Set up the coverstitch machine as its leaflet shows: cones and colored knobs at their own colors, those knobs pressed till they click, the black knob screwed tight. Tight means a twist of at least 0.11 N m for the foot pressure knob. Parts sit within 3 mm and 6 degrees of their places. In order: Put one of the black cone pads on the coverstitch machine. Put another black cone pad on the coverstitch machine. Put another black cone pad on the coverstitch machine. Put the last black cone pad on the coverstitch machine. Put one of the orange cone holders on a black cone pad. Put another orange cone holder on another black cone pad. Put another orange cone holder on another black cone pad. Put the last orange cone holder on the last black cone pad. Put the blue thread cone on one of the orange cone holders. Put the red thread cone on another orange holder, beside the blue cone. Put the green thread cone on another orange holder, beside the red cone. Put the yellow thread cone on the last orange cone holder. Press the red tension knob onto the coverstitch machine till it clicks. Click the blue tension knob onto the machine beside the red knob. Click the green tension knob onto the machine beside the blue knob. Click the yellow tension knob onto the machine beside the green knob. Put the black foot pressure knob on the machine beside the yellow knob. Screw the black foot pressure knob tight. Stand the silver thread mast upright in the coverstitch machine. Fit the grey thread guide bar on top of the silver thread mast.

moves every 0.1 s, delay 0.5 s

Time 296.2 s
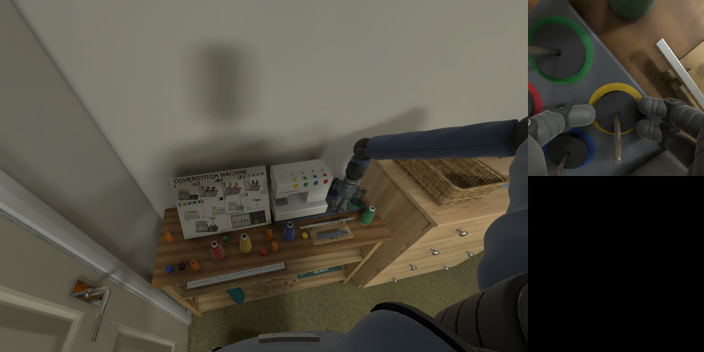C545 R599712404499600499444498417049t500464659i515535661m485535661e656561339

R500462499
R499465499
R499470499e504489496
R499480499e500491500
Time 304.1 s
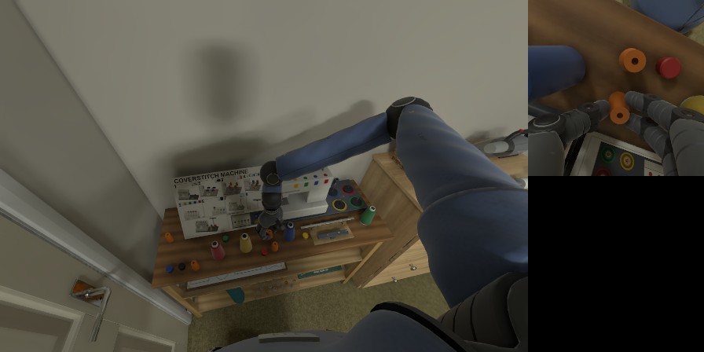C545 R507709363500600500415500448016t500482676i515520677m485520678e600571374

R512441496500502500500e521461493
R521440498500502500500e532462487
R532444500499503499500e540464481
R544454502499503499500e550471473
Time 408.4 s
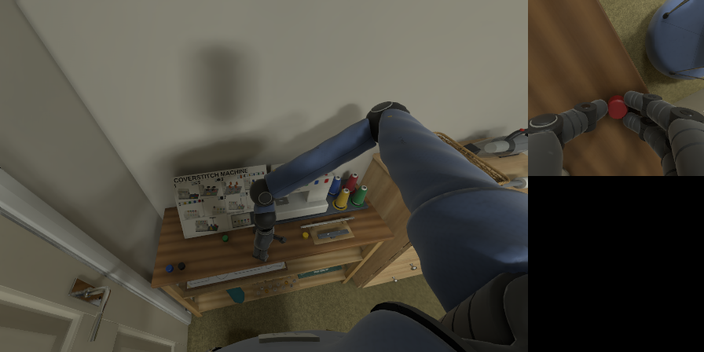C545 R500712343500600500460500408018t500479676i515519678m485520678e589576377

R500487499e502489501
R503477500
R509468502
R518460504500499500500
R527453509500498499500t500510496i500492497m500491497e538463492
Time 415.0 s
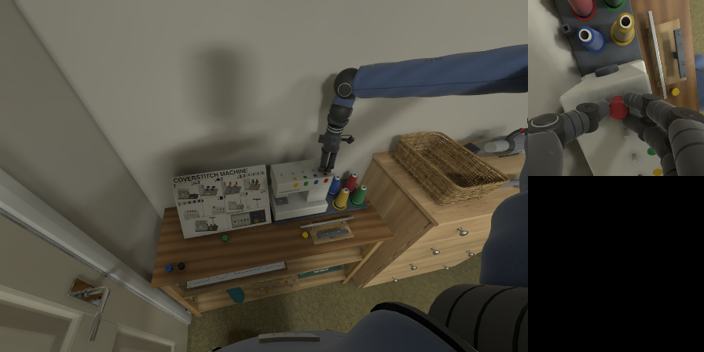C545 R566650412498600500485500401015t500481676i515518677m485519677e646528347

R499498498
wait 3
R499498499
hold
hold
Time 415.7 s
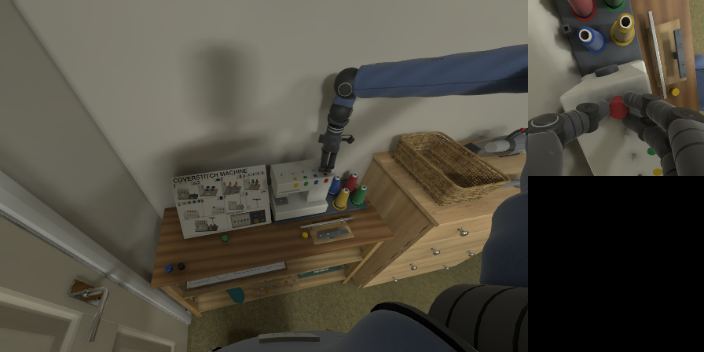C545 R566649412499600501485500401015t500481676i515518677m485519678e646528346

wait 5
Rt500521490i500483493m500482493
Rt500508497i500493498m500493498
Rt500499500i500501500m500501500
Rt500498500i500502500m500502500
Rt500498500i500503500m500503500
Rt500497500i500503500m500504500
Rt500493500i500508500m500507500
Ri500508500m500506500
Rt500495500i500505500
hold
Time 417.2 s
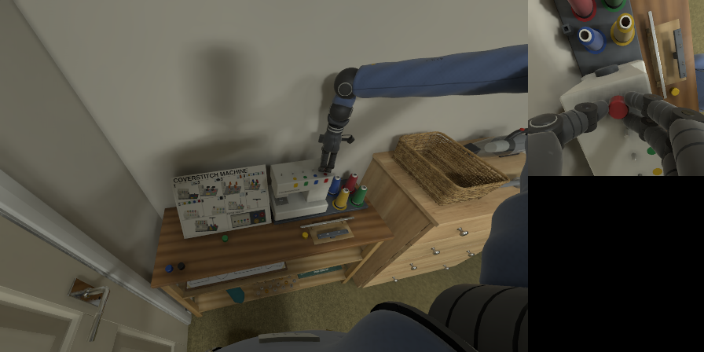C545 R566649412499600500485500401019t500479676i515520678m485521678e646528346

hold
R499487498
R498475496
R496467488500501500500
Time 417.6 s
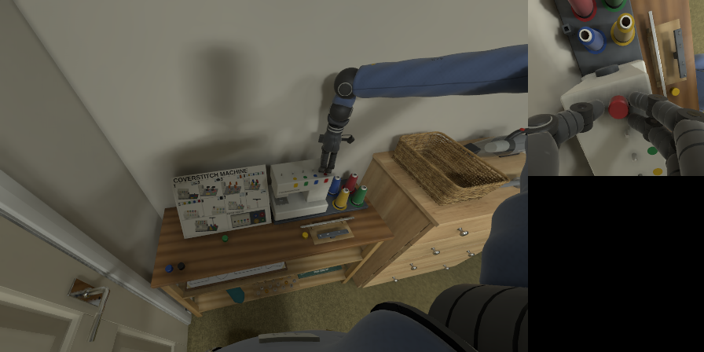C545 R566649412499600501485500401032t500472676i515527678m485527678e646528346

R493468476
R480483464500501500500e503493495
R465501456500502500500e494498505
R456513453e487504513
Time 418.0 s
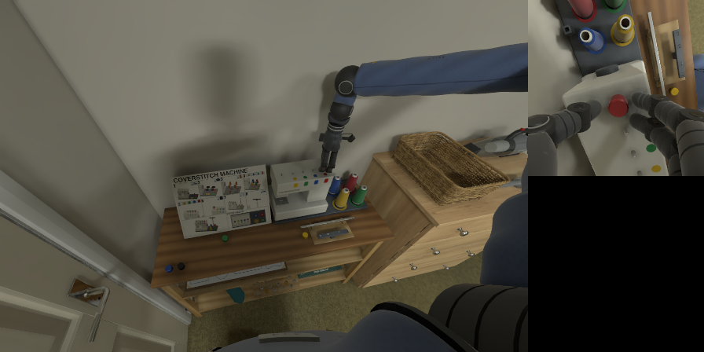C545 R566646411499600501485500401036t500470676i515529678m485529678e646527346

R455518453499502500500e482506517
R455520454499502500500e479507520
R455519454499502500500e474507523
R455519453499502500500e470508525
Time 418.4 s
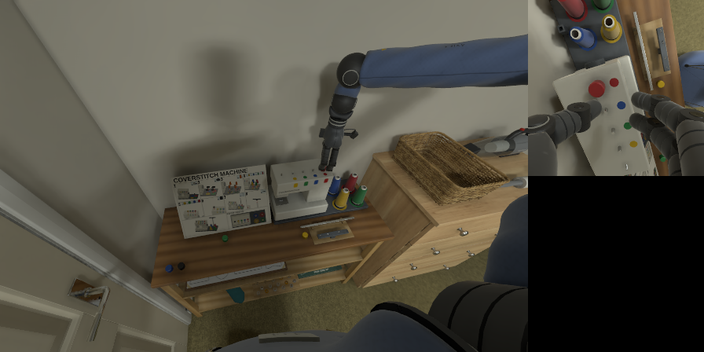C545 R558638398498600502483501401036t500470676i515529678m485529678e647523344

R455520453499502501500e467510525
R455520454499503501500e465510526
R456520455
R455519455499502501500
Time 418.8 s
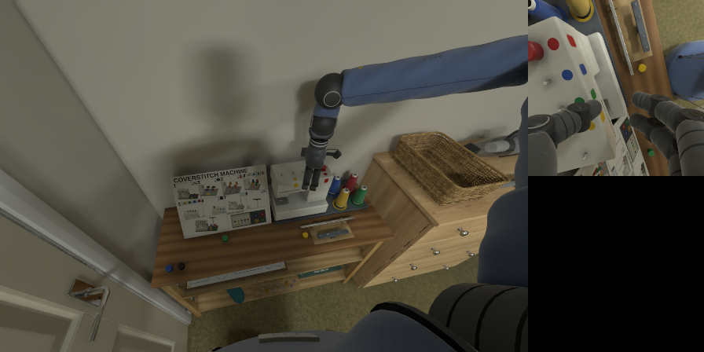C545 R542645381499600501481501402036t500470676i515529678m485529678e641524350

R455520454499503501500e448516527
R454520456500503500500
R452520459500503500500
R449521463499503501500e434524520
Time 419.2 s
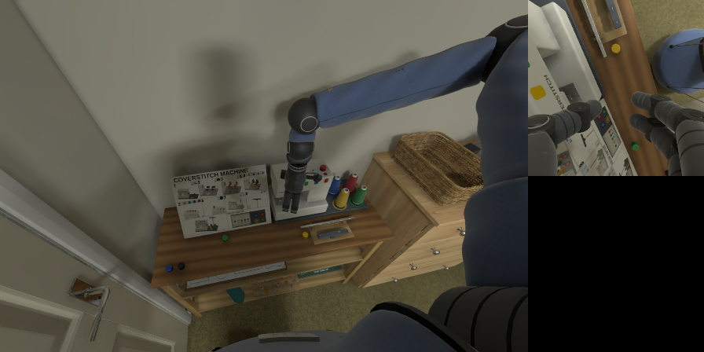C545 R524654362500600501477501403036t500470676i515529678m485529678e625526362

R447522467499502501500e431523516
R445522473500502501500e431525512
R442522479500503501500e435527508
R441523485500503500500e437526504
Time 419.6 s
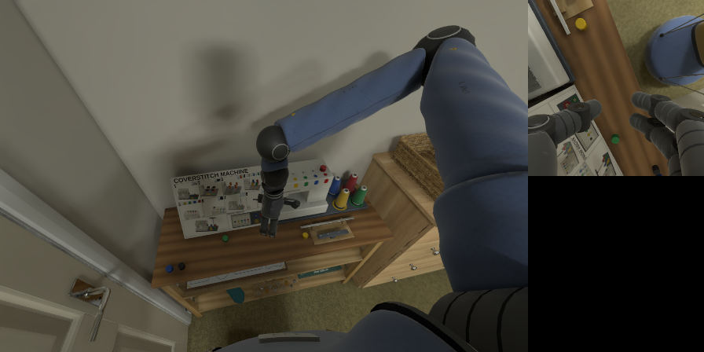C545 R502665342500600501472501404036t500470676i515529678m485529678e591535378

R440523489500503500500
R439523493500502501500e445524497
R439523495500502501500e447522494
R439522496500502501500e448522491
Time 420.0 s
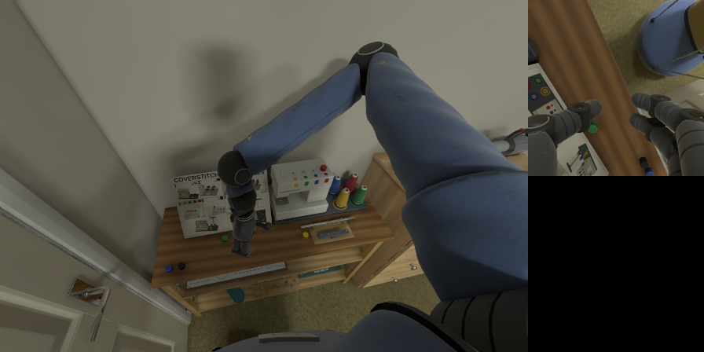C545 R479674331500600501469501405036t500470676i515529678m485529678e560544383

R439522496500502501500e451524489
R439522497501502501500e452523487
R439522498501502501500e451521484
R442522497501502501500
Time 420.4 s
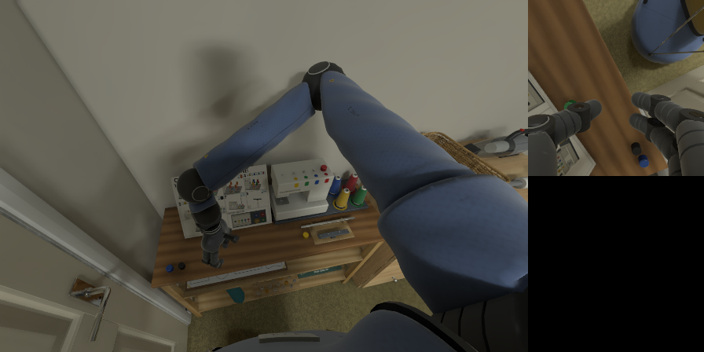C545 R457684328501600500466500406036t500470676i515529678m485529678e539552383

R446520497501502501500
R454517498
R461514499
R471511499501501501500
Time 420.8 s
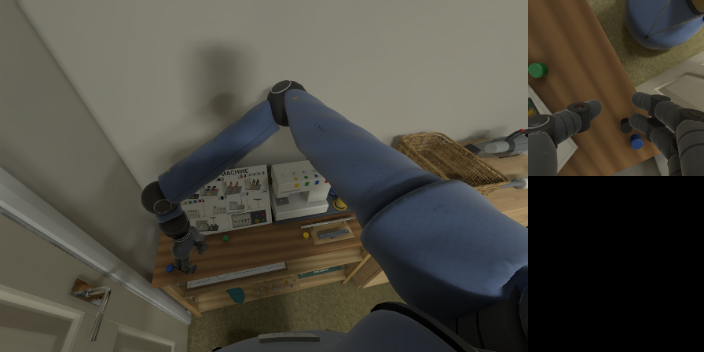C545 R427695326501600500462500407036t500470676i515529678m485529678e510564376

R479508500e485507491
R489504500e491501495
Re498499499
hold
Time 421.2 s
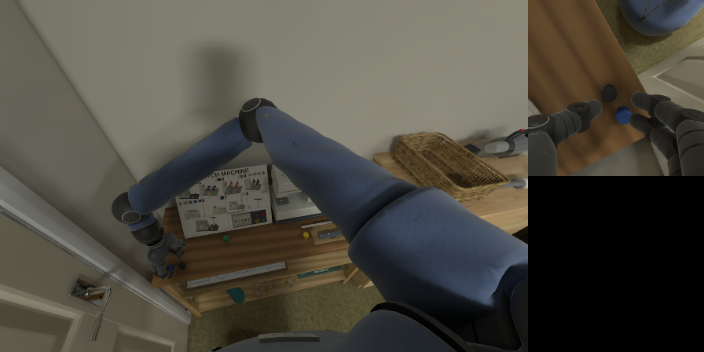C545 R407703325501600500460500408036t500470676i515529678m485529678e494571368

hold
hold
hold
R500499500
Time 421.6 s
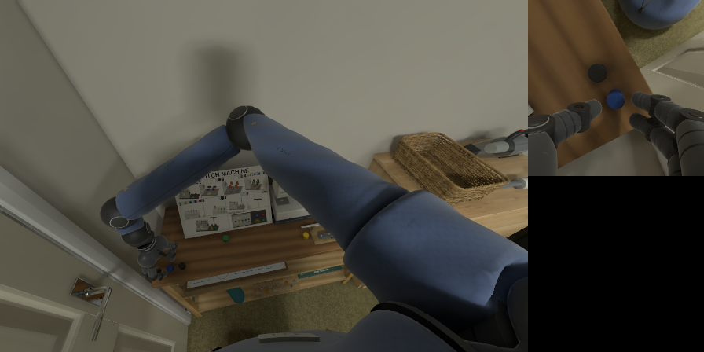C545 R401706325501600500460501409036t500470676i515529678m485529678e489573365

hold
hold
R501500499
hold
R500499499
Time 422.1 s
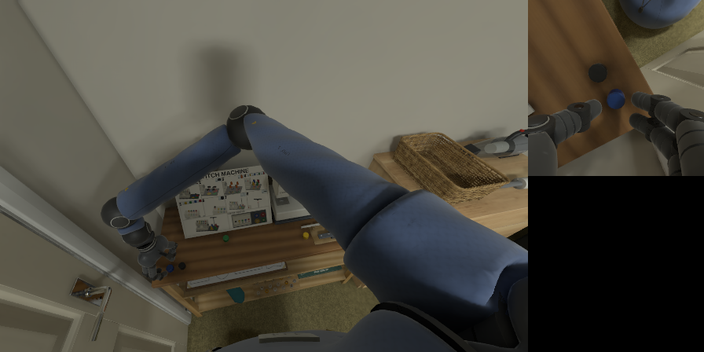C545 R401706325500600500460500408036t500470676i515529678m485529678e489573365

R500502500
R502508500
R503513499
R502513499
R500509500
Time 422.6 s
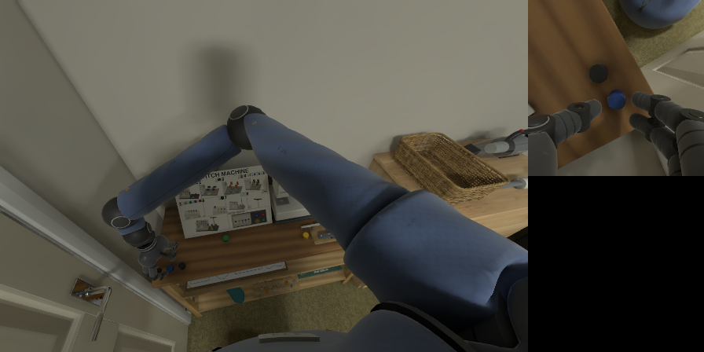C545 R402706325500600500460500408036t500470676i515529678m485529678e489573365

R500504499
hold
hold
hold
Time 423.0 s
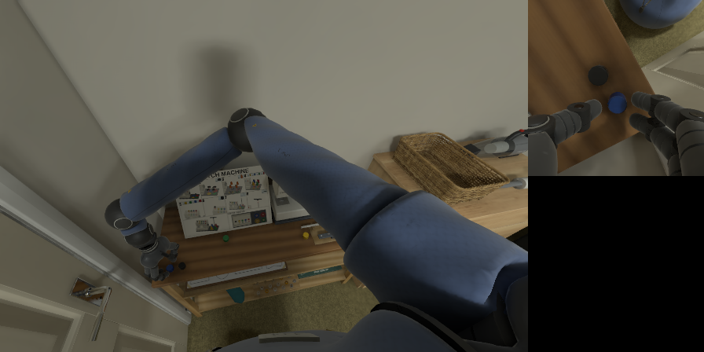C545 R402709325500600500460500409036t500470676i515529678m485529678e489575365

Rt500504500i500496500m500495500
hold
Rt500504500i500496500m500495500
Rt500504500i500496500m500495500
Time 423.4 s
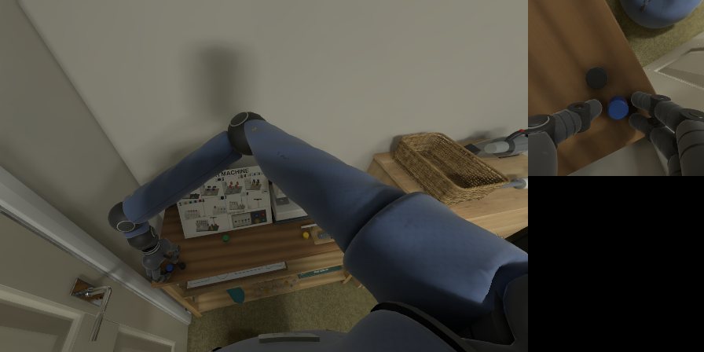C545 R402712325500600500460500408036t500470676i515529678m485529678e489577365

Rt500504500i500496500m500495500
Rt500504500i500496500m500495500
Rt500504500i500496500m500495500
Rt500499501i500496501m500500499
Rt500498500i500496500m500500499
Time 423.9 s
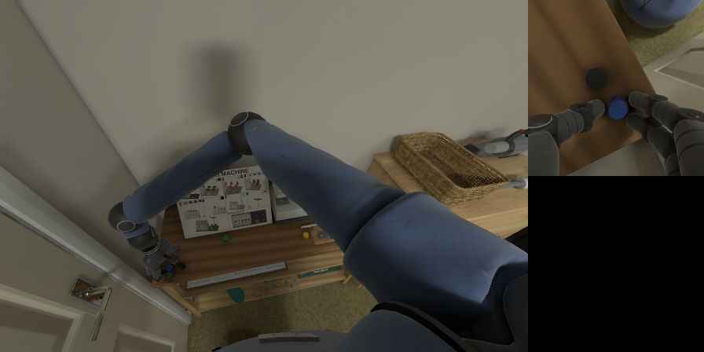C545 R402712325500600500460500408027t500474676i515525678m485524678e489577365

Rt500501500i500499500m500498500
Rt500508498i500497499m500494499
Rt500512496i500495498m500491498
Rt500511496i500493497m500491497
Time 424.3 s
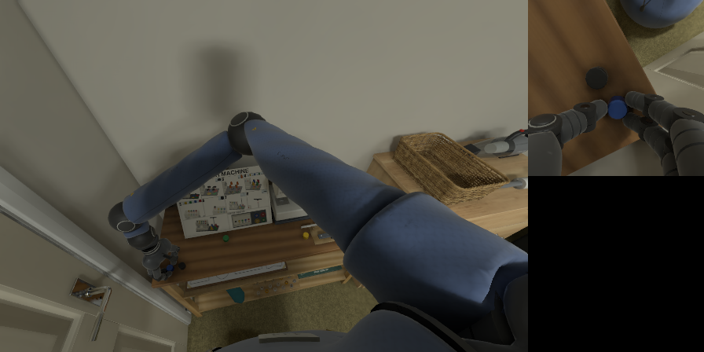C545 R402712325500600500460500408020t500478676i515521678m485520679e489577365

Rt500511496i500492497m500490497
R500495499
R500488500
R506481501t500511496m500490496
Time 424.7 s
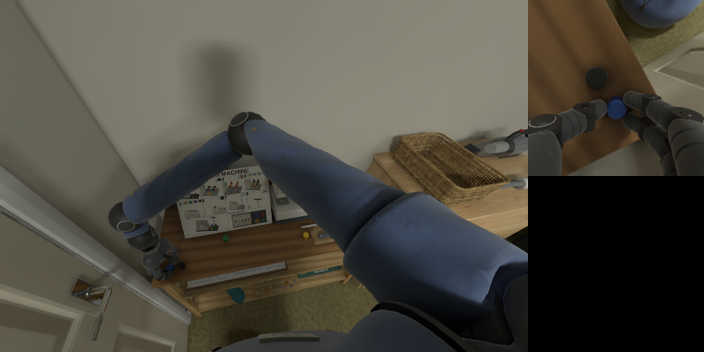C545 R402712326500600500460500408018t500478677i515519678m485519678e489577365

R517477504500499500500i500492497
R530475509t500512496m500489496
R543474511t500513495i500491497m500488496e539477521
R553473513499499500500t500515495i500490497
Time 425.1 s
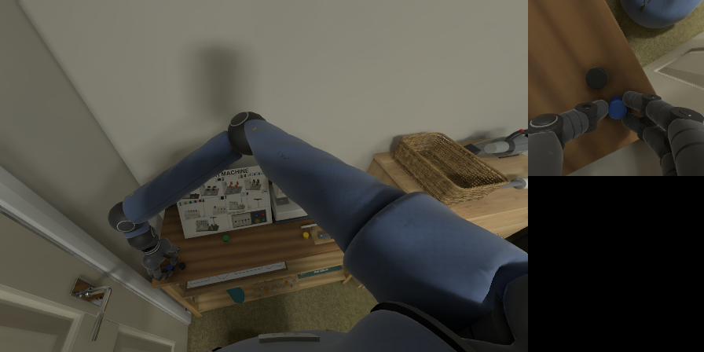C545 R402711325500600500460500409017t500479676i515518678m485519678e490576365

R557472513499498499500
R557472513m500487496
R557472513500498499500i500490496m500487495e556476516
R557472513
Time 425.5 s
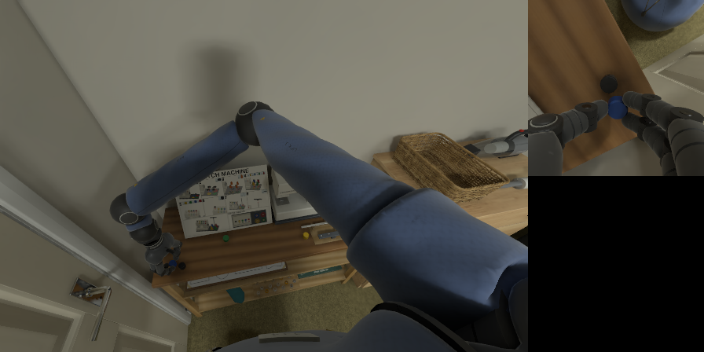C545 R412701328500600501460500408016t500479676i515518678m485519678e501568372

R557472513500498499500
R557473513e560474507
R556473515499498499500e560472503
R556472517
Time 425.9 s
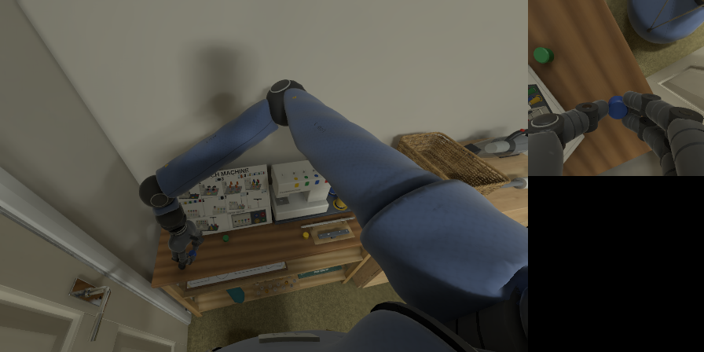C545 R432691333499600500462500408016t500480676i515518678m485519678e518560378

R555472519500498499500
R554472522500498498500e565476493
R552472525500498498500e565475489
R550472528499498499500e567476485
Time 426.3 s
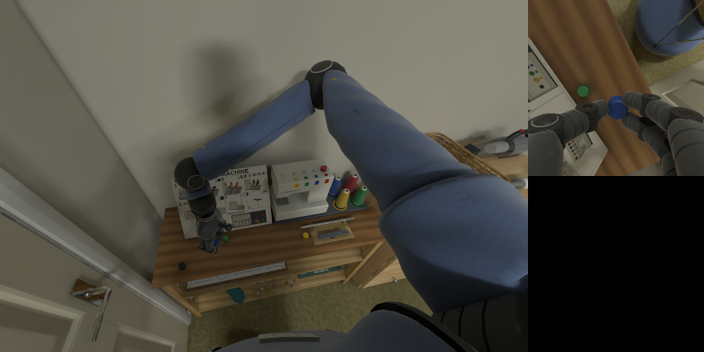C545 R456679339499600501464501407016t500480677i515518678m485519678e543549383

R549473531500498499500e566479482
R547472534500498499500e562481479
R546474535500498499500e556485477
R545473537500498499500e555484475
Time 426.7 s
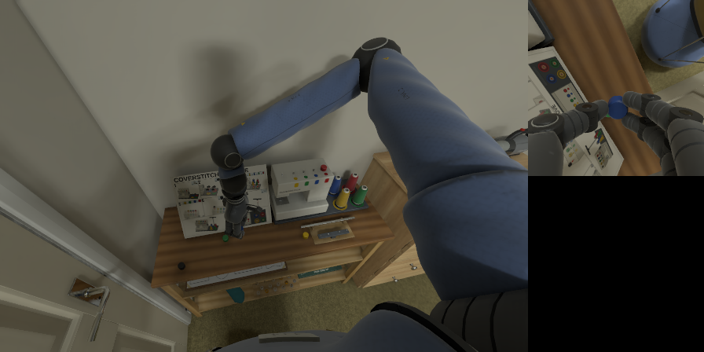C545 R483666349499600501467500405016t500480677i515517678m485518678e578535380

R545473537e550486474
R544473537501498499500e546488474
R544473537501498499500e540490475
R545475538e537493476
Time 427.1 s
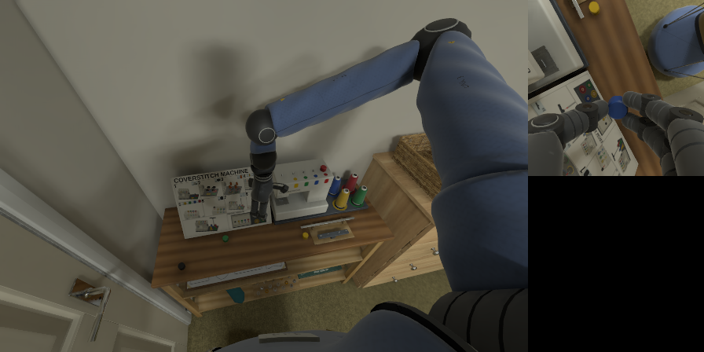C545 R503655363499600500471500404016t500480677i515517678m485518678e605527372

R545478539500499499500e534496477
R544485539e527499481
R542494538501499499500e521502485
R536502535501499499500
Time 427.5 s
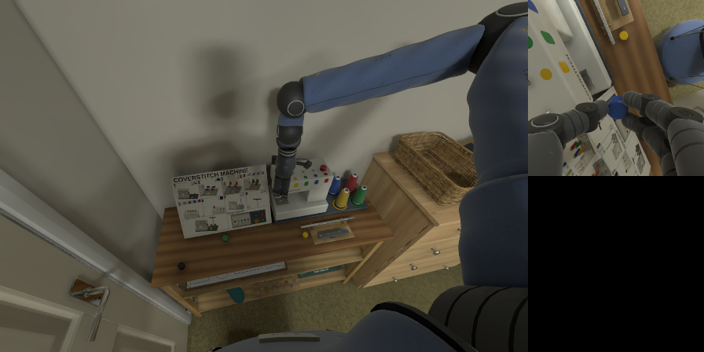C545 R523644379499600500473500404016t500480677i515517678m485518678e625521360

R528511529501499499500
R520516522
R512516515
R506511508
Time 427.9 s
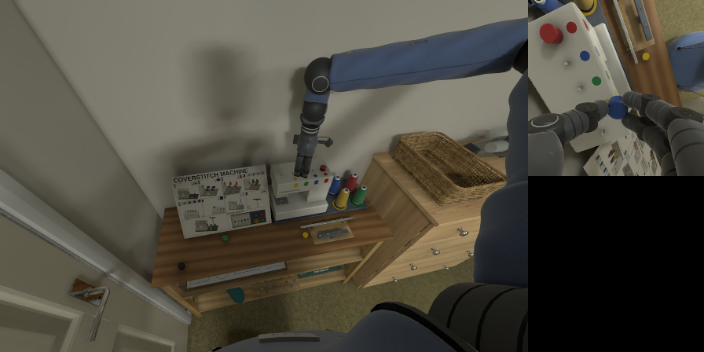C545 R542636396499600499475499403016t500480677i515517678m485518678e637520352

R502505503
hold
hold
hold
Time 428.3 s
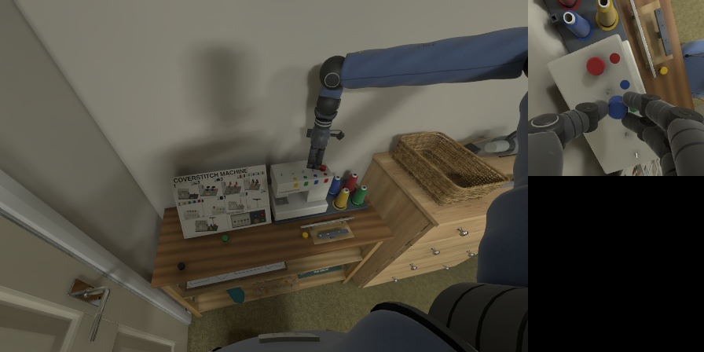C545 R554642408499600500476499403016t500480677i515517678m485518678e639524351

hold
R499498498
R498498498
hold
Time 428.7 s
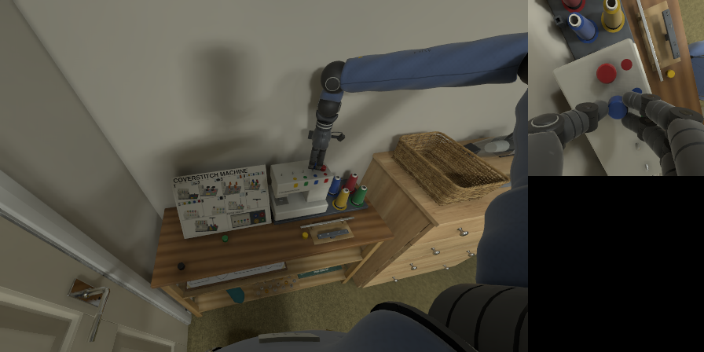C545 R555644410500600500476500403016t500480677i515517678m485518678e639525351

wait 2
R499499498
R500501498
R500503498500499501500
R500504498i500491497m500487495
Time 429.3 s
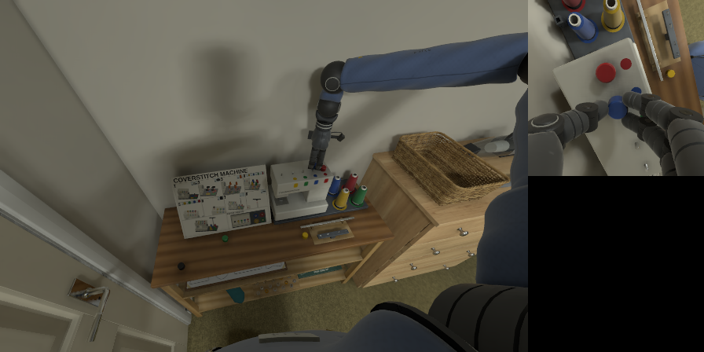C545 R555644409500600500476500403016t500480677i515517678m485518678e639524351

R500504498
R499504498
R498504499
hold
hold
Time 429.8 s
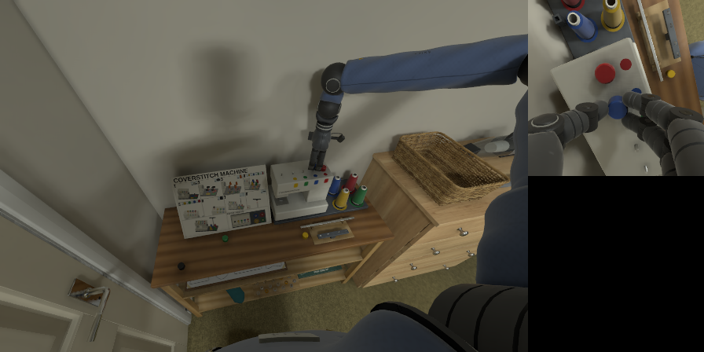C545 R555646409499600500477500403016t500480677i515517678m485518678e640526351

hold
R500499498t500517493i500489496m500484494
R500501498t500525488i500482493m500477490
R499502499t500527486i500481492m500476489
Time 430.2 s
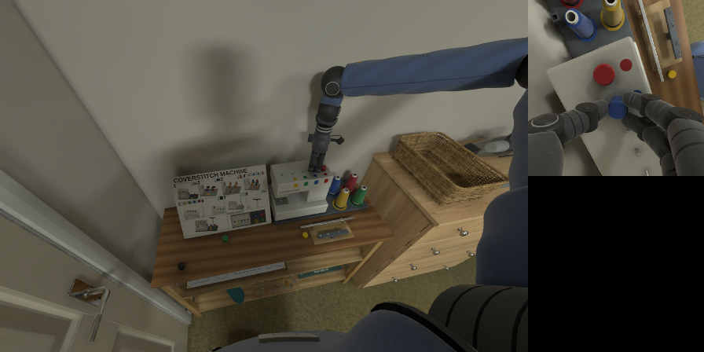C545 R555648409499600500477500403016t500480676i515517678m485518678e640527351

R499502499i500481492
R499503498t500527487m500475489
R499505498
R499506498
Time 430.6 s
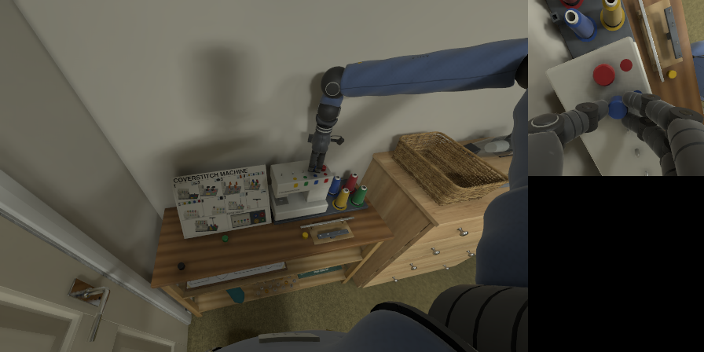C545 R555648409499600500477500403015t500480676i515517678m485518678e640527351

R500508498
R500509498e498503502
R499507498i500480492m500477491
R499503498
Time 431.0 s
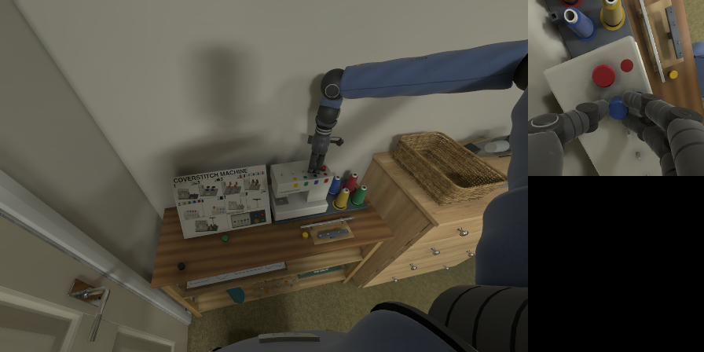C545 R555649409499600500477500403014t500481676i515517677m485518678e640528351

R499498498
R499496498
R499495498
R499495498
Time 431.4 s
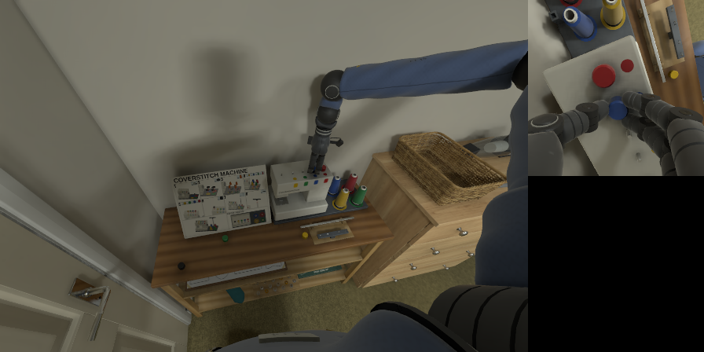C545 R555650410499600501477500403014t500480676i515517677m485518677e639527352

R499495498
hold
hold
R499498498
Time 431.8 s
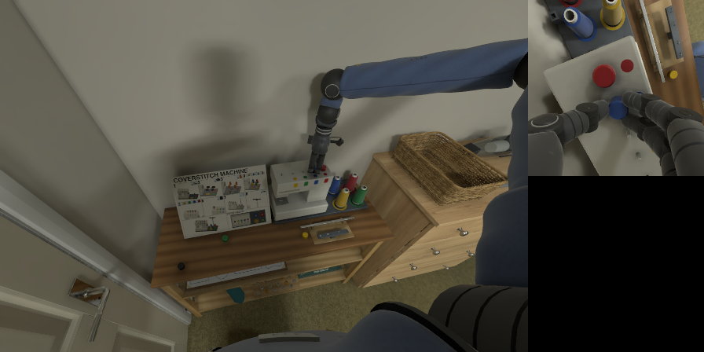C545 R555649409499600500477500403015t500480676i515517677m485518678e639527351

hold
hold
hold
R499498499
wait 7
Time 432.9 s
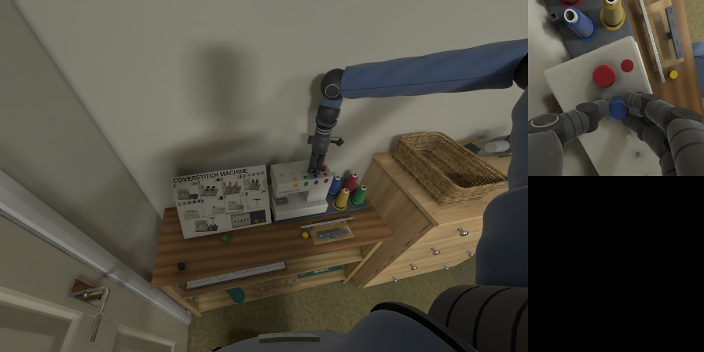C545 R555650409499600500477500403015t500480676i515517678m485518678e639527351

Rt500522490i500483493m500481492
Rt500509497i500493498m500492498
Rt500499500i500501500m500501500
Rt500498500i500502500m500502500
R499499499t500497500i500503500m500503500
Rt500497500i500503500m500503500
Rt500492500i500510500m500509500
Rt500494500i500510500
Ri500507500m500505500
Ri500502500
R500497498i500499500
R500487498m500499500
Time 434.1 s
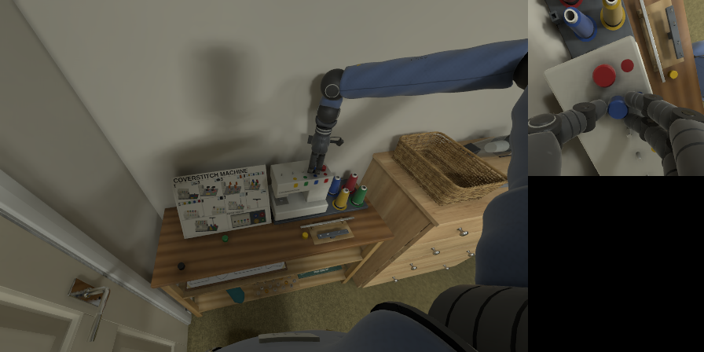C545 R555649409499600500477500403024t500475677i515521678m485523679e639527352

R499475496500501500500
R495467488500503500500
R490468477500504500500
R476482466500506499500e496492501
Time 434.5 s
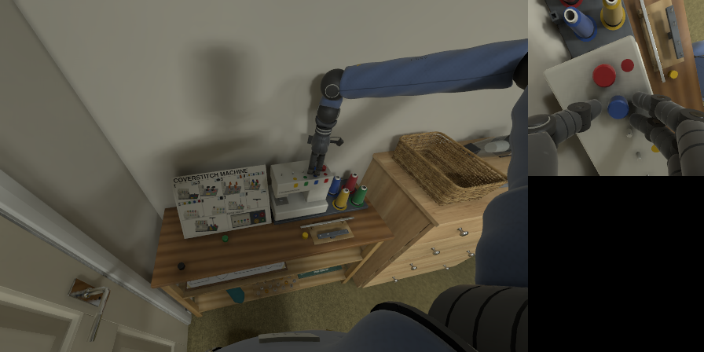C545 R555650409499600500477500403036t500470677i515530678m485529679e639527352

R461501458500509499500e486497511
R452512456499510500500e477501518
R451516457499511500500
R450518458499512500500
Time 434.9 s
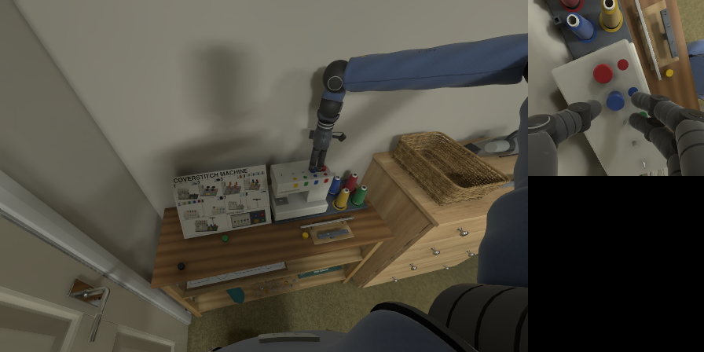C545 R555641407499600501475500403035t500470677i515528678m485528678e641524349

R450519458499513501500
R450520460499513501500e460512526
R449521463499514501500e453512527
R446522467499514501500e449514527
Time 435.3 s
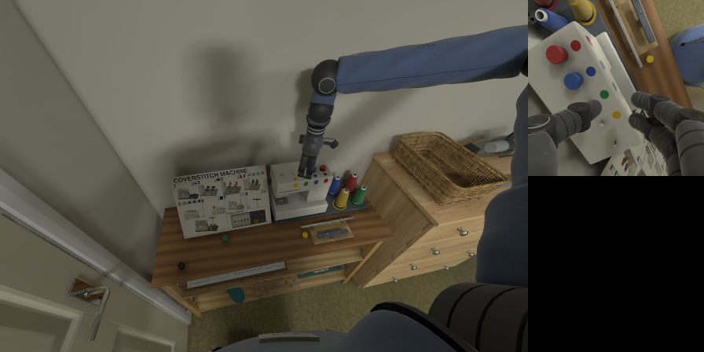C545 R541639392499600501464501407035t500470677i515528678m485528678e636521353

R445524471500514501500e445520526
R444526477500514500500e444523525
R443529483499513501500e442526521
R445534488499513501500e445531517
